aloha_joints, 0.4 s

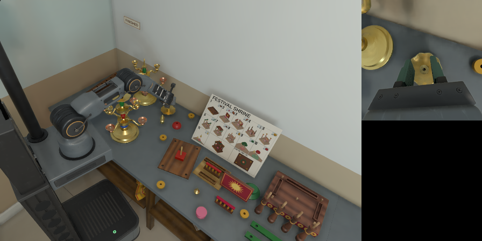R joints -4 70 68 76 25 75, 710 126 845, 50 45 -74, 67 -74 0, 38. Torso joints 575. Base. Camera -87 -790 1879, 51 50 -70, 76 -64 9
[-0.075, 1.228, 1.184, 1.331, 0.436, 1.309, 0.40, 0.575, 0.000, 0.000, 0.000]

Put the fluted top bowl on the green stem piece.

[-0.075, 1.286, 1.140, 1.362, 0.432, 1.276, 0.40, 0.575, 0.000, 0.000, 0.000]
